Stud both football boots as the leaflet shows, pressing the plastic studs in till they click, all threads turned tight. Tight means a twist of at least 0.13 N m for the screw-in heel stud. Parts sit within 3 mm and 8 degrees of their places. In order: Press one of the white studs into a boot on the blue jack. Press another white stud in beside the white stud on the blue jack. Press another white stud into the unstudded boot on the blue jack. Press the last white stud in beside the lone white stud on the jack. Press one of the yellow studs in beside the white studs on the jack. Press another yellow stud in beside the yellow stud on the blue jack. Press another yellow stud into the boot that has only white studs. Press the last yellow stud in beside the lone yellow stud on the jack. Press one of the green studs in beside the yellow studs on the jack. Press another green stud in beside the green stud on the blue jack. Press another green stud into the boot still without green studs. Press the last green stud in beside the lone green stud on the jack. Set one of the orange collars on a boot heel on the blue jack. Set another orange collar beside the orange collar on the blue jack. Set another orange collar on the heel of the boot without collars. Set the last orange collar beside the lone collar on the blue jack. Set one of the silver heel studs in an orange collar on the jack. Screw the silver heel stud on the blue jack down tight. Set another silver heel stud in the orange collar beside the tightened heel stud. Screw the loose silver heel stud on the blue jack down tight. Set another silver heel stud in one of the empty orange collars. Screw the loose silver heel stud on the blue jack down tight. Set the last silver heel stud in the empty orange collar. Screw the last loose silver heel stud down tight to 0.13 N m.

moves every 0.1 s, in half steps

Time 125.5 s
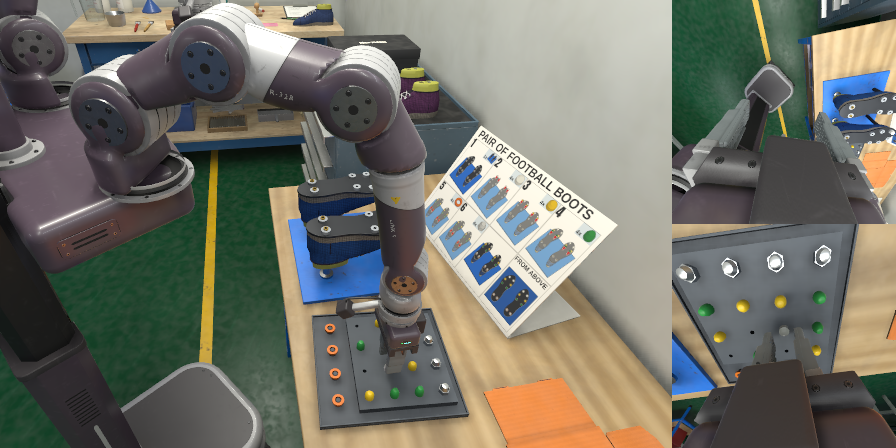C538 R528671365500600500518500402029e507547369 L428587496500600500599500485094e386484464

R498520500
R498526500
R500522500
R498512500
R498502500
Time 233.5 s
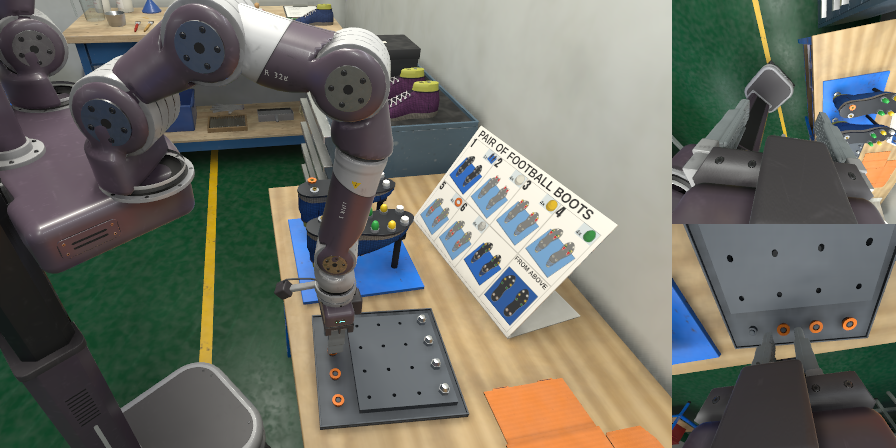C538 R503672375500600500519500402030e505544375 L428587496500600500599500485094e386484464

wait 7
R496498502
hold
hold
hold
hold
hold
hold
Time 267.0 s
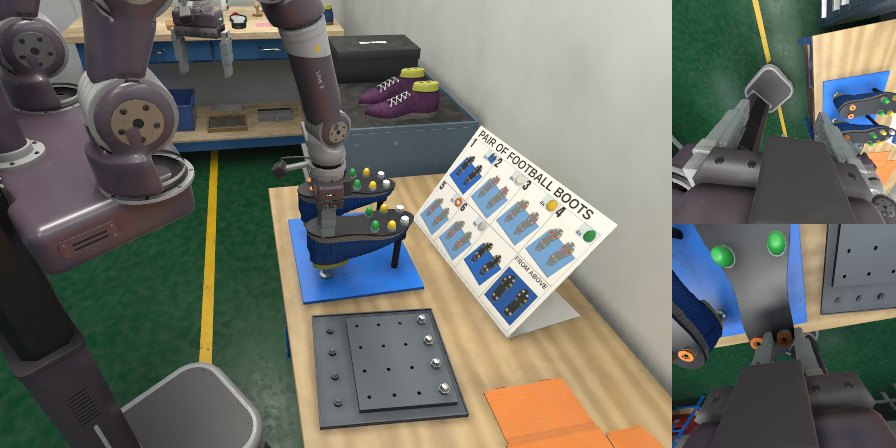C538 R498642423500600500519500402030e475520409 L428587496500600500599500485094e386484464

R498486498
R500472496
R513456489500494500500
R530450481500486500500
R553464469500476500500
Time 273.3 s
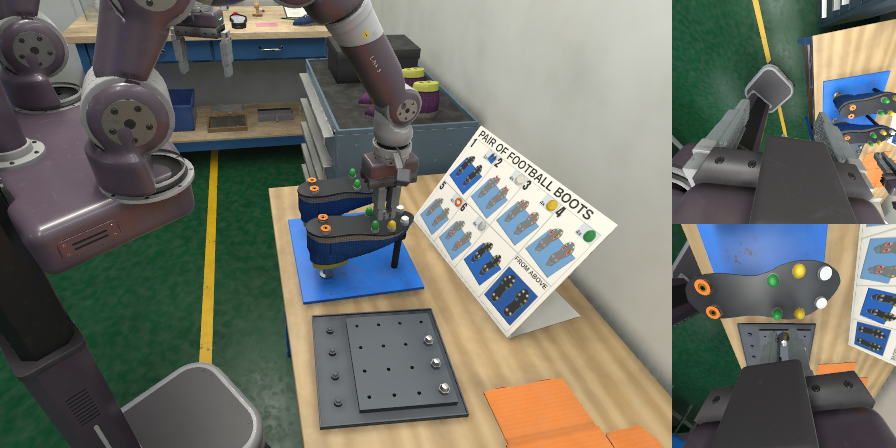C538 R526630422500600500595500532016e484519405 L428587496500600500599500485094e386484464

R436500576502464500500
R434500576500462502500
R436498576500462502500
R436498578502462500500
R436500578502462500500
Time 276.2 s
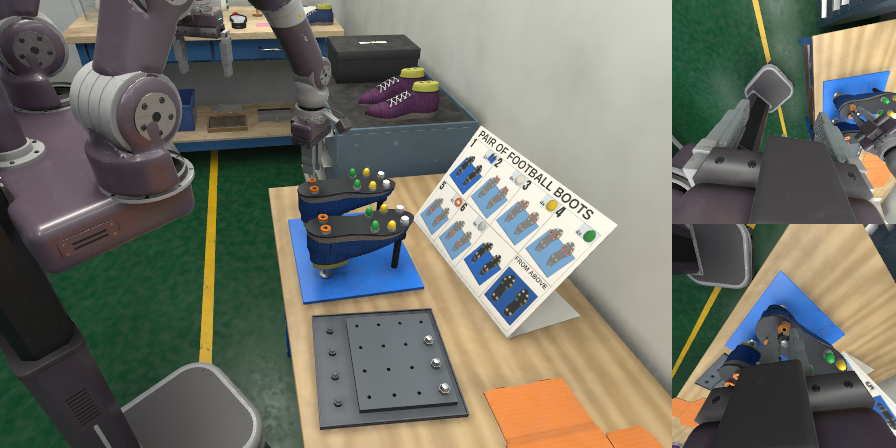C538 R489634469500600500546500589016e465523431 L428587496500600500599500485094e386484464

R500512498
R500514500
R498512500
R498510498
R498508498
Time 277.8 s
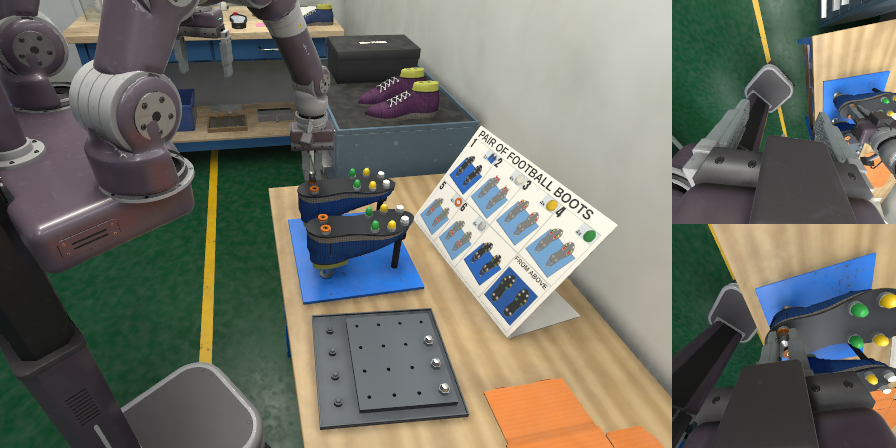C538 R490639469500600500600500502016e465527433 L428587496500600500599500485094e386484464

R498500498500602502500
R498500498500602502500
R498500498500600500500
R498500498500600500500
R498500498502602502500
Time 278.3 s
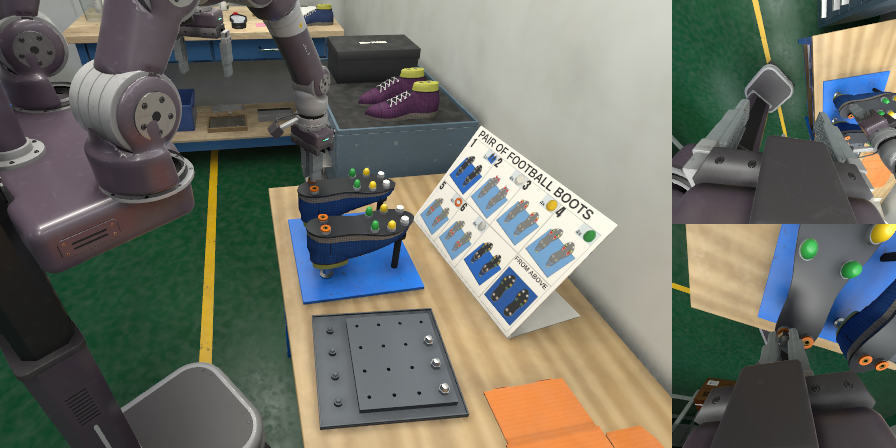C538 R490639469500600499560499420016e465527433 L428587496500600500599500485094e386484464

R498500498502602500500
R498500498500602500500
R498500498500602502500
R498500498500604500500
R498500498500604500500
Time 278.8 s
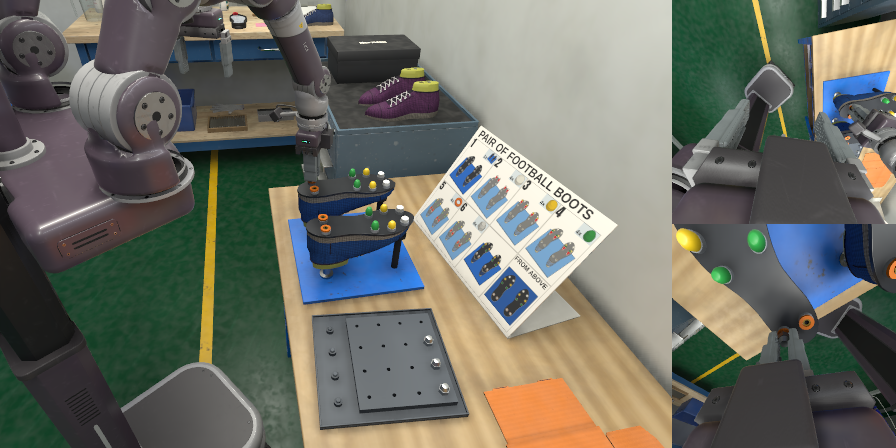C538 R490639469500600500469500405016e465526433 L428587496500600500599500485094e386484464

R498500498502602500500
R498500498502604500500
R498500498500604502500
R498500498500600500500
R498500498500602500500e498506496 Le502498500
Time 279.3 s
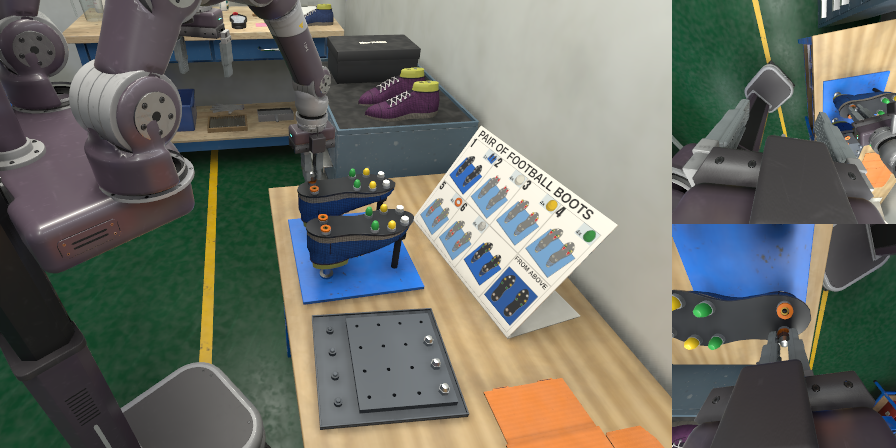C538 R490639469500600500405500470016e466526433 L428587496500600500599500485094e386484464

R498500498502604500500
R498500498502594500500
R498500498500560500500
hold
hold
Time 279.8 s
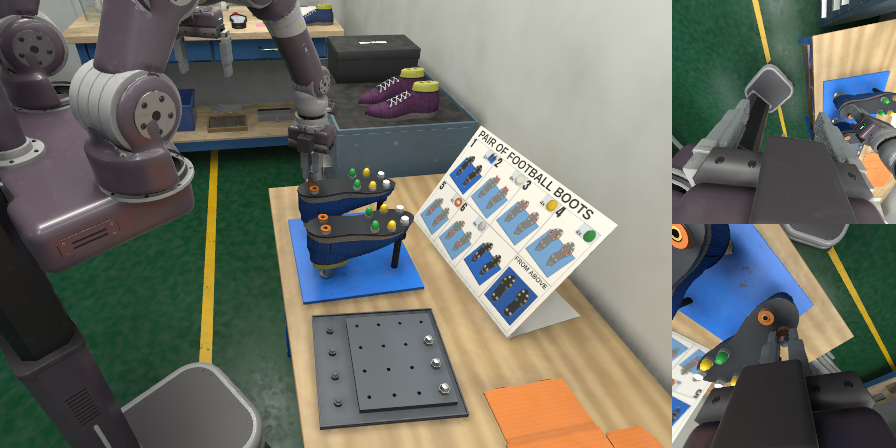C538 R490639469501600500406500534016e465527433 L428587496500600500599500485094e386483464

R498500498500500500500
hold
R498500498500500502510
R498500498500498502508
R498500500500498500500
hold
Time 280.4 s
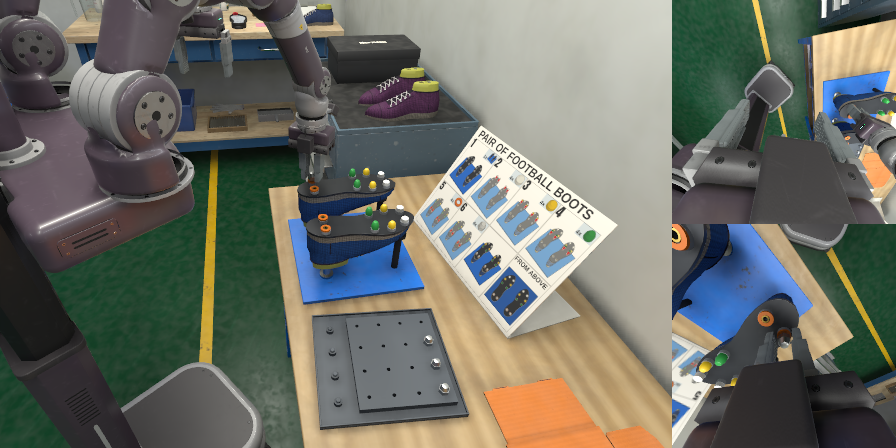C538 R489639469500600500406500535024e465527433 L428587496500600500599500485094e386483464

R498496500500492500500
R500496498500456500500
R500496498500416500500
R498496498500396500500
R498496498500392500500
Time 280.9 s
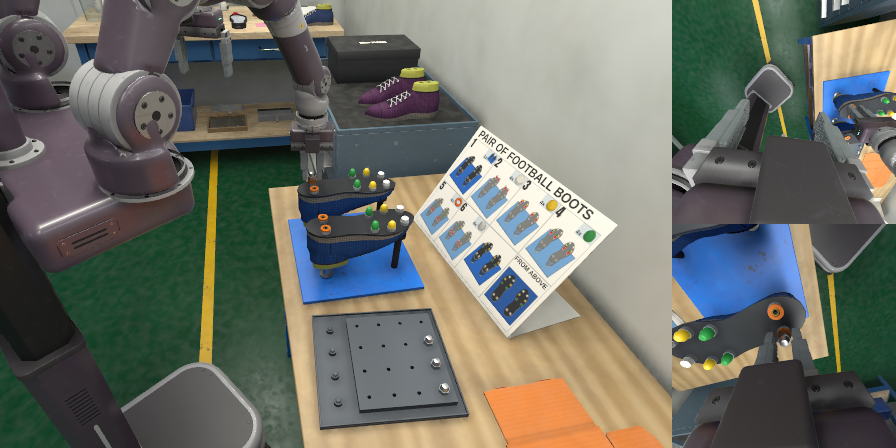C538 R490639469500600500401500483024e465527433 L428587496500600500599500485094e386483464

R498496498502392500500
R498496498502392500500
R500496498500394498500
R500496498500392498500
R498496500500390500500
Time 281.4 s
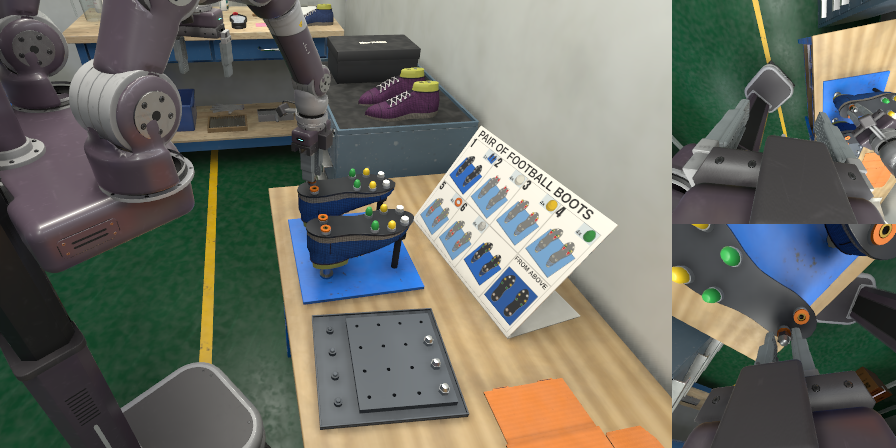C538 R490638468500600500462500408024e465526433 L428587496500600500599500485094e386483464

R498496500500392500500
R500498498500394500500
R500498498500394500500
R498498498500392500500
R498498498500390498500
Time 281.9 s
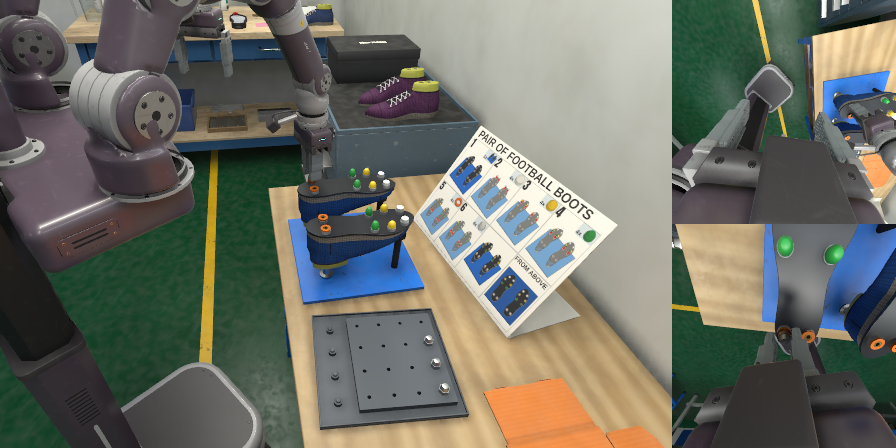C538 R490638469499600500557500418024e466526433 L428587496500600500599500485094e386483464

R498498498500392498500
R498498498500394500500e498506498 Le502500502
R498500500500392500500
R500500500500392500500
R498502498500392500500
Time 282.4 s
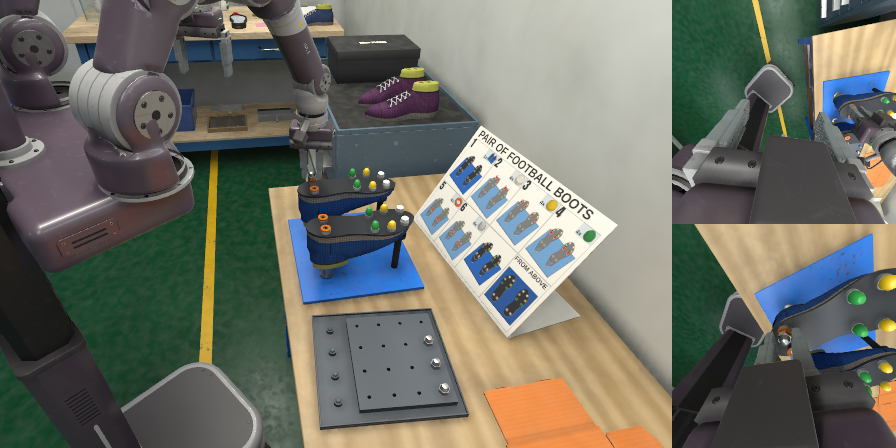C538 R490638469500600500600500505024e465526433 L428587496500600500599500485094e386483464

R498500498500392498500
R498500498500394498500
R498500498500392500500
R498500498500392500500
R500500498500392498500
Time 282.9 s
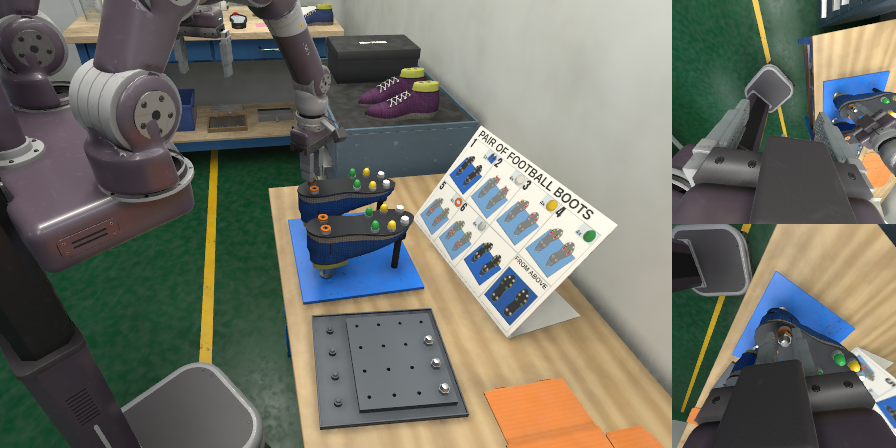C538 R489639469500600500549500587024e465526433 L428587496500600500599500485094e386483464

R500500498500392498500
R498500500500402500500
R498500500500438500500
hold
hold
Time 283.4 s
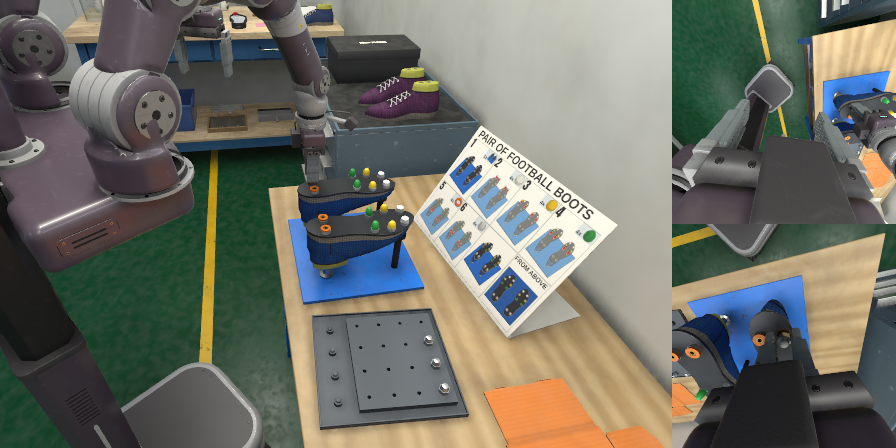C538 R489639469500600500483501599024e465527433 L428587496500600500599500485094e386483464

hold
R500498498502500500476
hold
hold
hold
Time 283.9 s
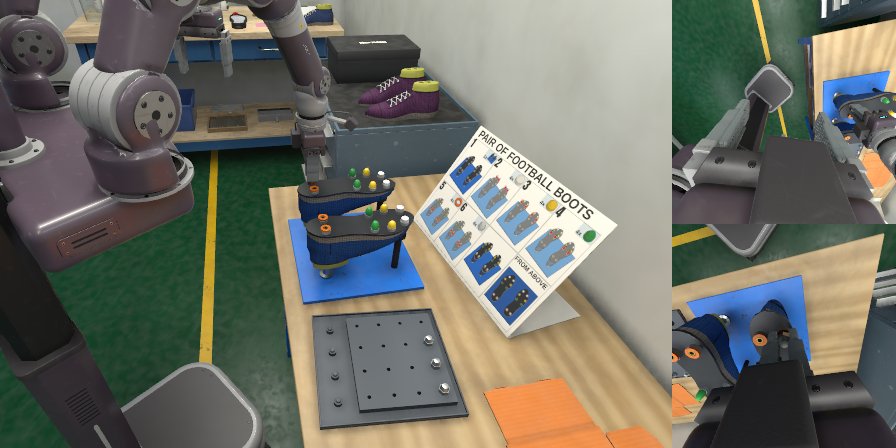C538 R490639469500600500483500598016e466526433 L428587496500600500599500485094e386483464

R498498498500524500500
R498498498500568500500
R498500498500598500500
R498500498500606500500
R498500498500608502500
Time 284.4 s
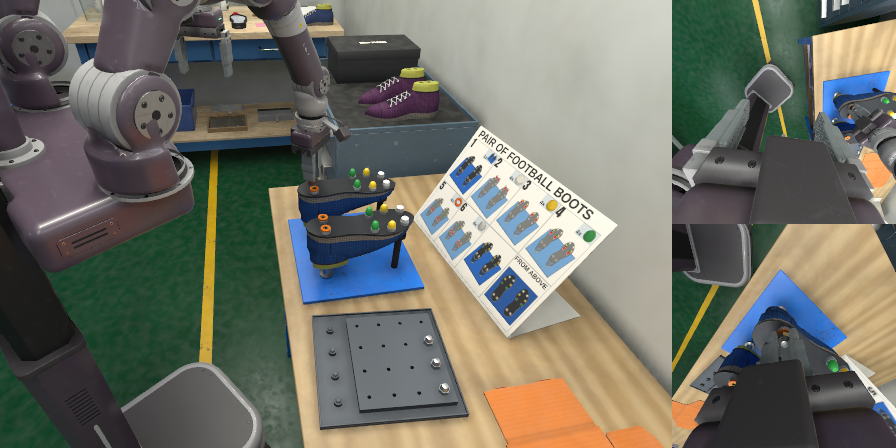C538 R490639469501600500553500585016e466526433 L428587496500600500599500485094e386483464

R498500498500606502500e498506496 Le502500498
R498500498500608500500
R498500498500608500500
R498500498500608502500
R498500498500606502500
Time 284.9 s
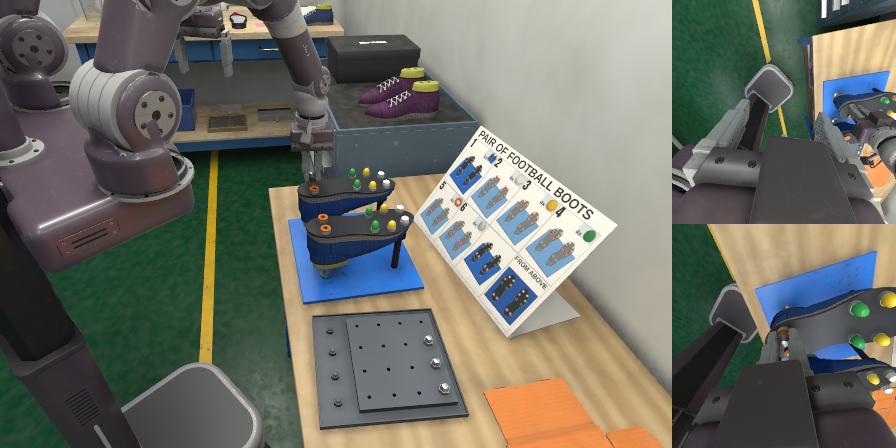C538 R490639469500600500600500501016e465527433 L428587496500600500599500485094e387483464

R498500498500606500500
R498500498500610500500
R498500498502608500500
R498498498502608500500
R498498498500608502500
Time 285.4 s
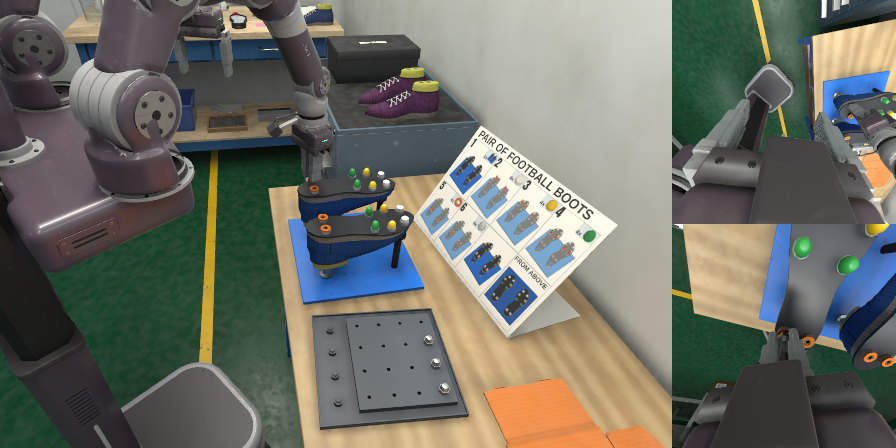C538 R490639469500600500554500416016e465527433 L428587496500600500599500485094e387483464

R498498498500606502500
R498500498500606500500
R498500498500608500500
R498500498502606500500
R498498498502606500500
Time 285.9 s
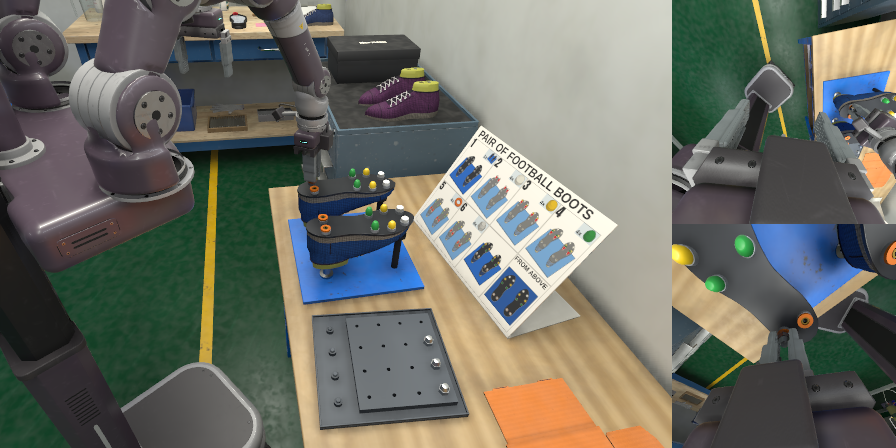C538 R490639469500600500458500409016e466527433 L428587496500600500599500485094e386483464

R498498498500608500500
R498498498500608500500
R498498498502608500500e498506496 Le502500500
R498500498500608500500
R498500498500608500500
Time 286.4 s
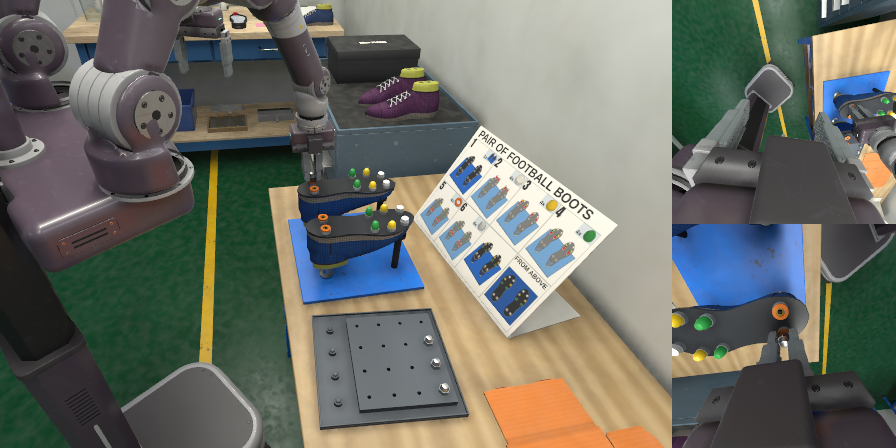C538 R490639469500600500401500487016e465527433 L428587496500600500599500485094e386483464

R498498500502608500500
R498498500500582500500
R498498498500540500500
hold
hold
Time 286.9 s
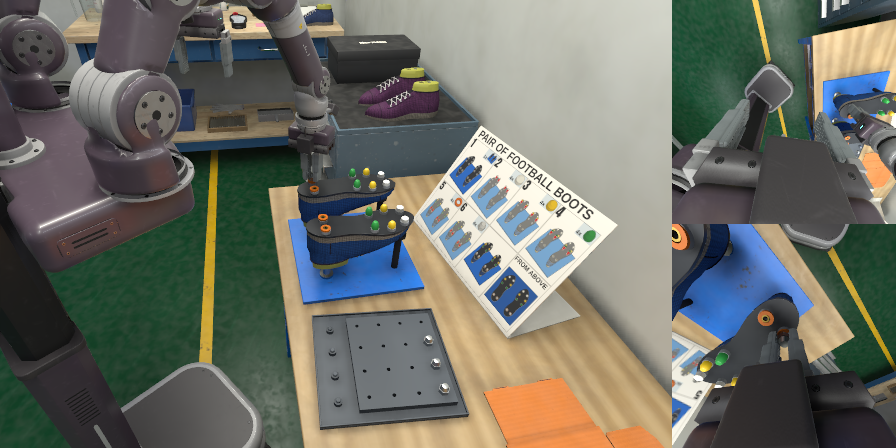C538 R490639469500600500406500535016e465527433 L428587496500600500599500485094e387483464

hold
R498498498502500500510
R498498498500500500508
hold
hold
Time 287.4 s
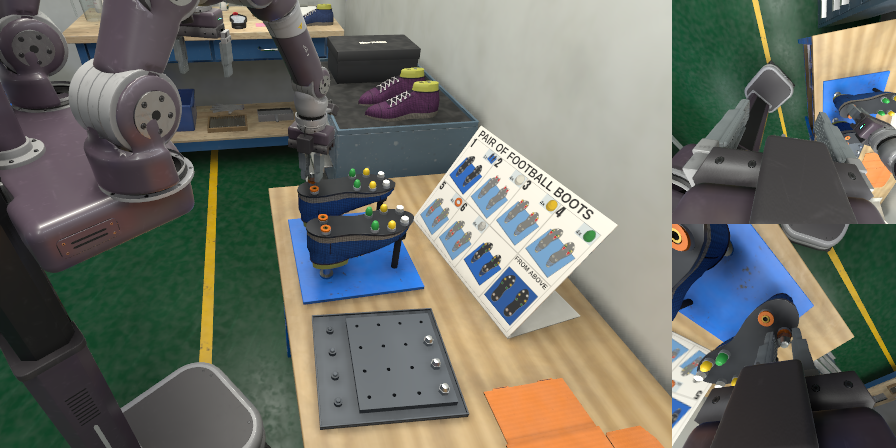C538 R489639468500600500406500535024e465527433 L428587496500600500599500485094e386483464

R500498500502476500500
R500498500502432500500
R498498498500404500500
R498496498500394500500
R498496498500392500500
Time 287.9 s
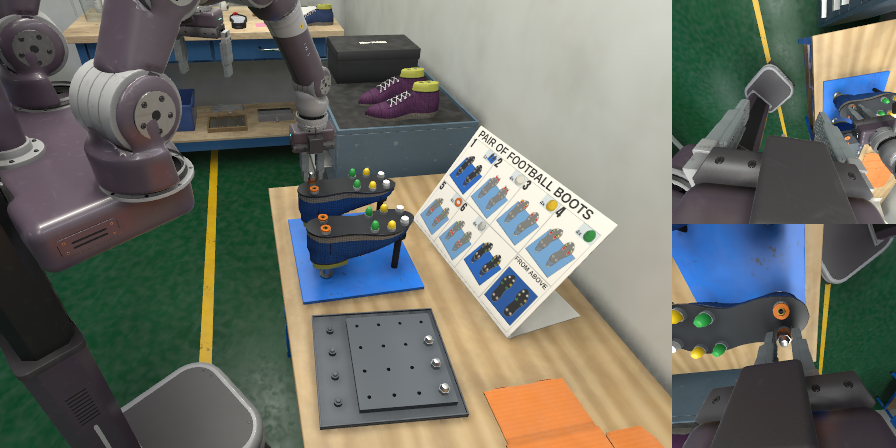C538 R490639469500600500407500464024e466527433 L428587496500600500599500485094e387483464

R498496498500392498500
R498496498500390498500
R498496500500392500500
R500496500500394500500
R500496498500394500500
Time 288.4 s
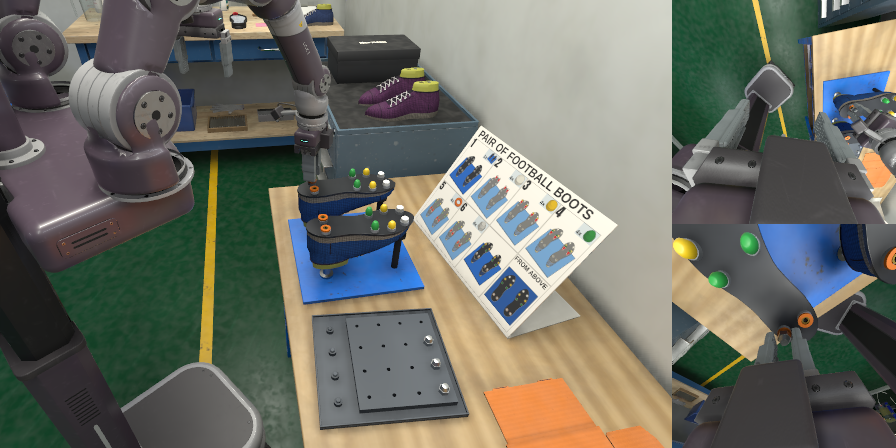C538 R490639469500600500481500402024e465526433 L428587496500600500599500485094e387483464

R498496498500394500500
R498496498500392500500
R498498498500392498500
R500498498500394498500
R498498500500394500500e498506498 Le502500498
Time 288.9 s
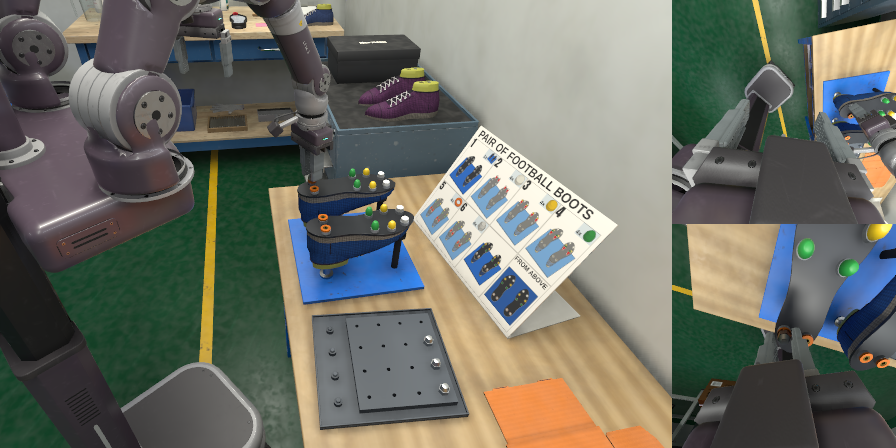C538 R490638469500600500573500431024e465526433 L428587496500600500599500485094e387483464

R498498498500392500500
R500500498500392500500
R498500498500392500500
R498500498500392498500
R498500498500392498500
